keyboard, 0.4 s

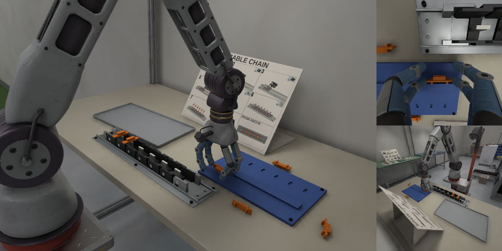R 94 463 722, 0 100 0, -72 0 70, 51, tips 18 -33 146, 18 34 146, -18 35 147, -18 -35 147. Base. Camera 1341, 1 42 91, 100 -3 0

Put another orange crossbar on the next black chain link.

> a41 r32 w19 i6 e16 j9 ring 0 1 0
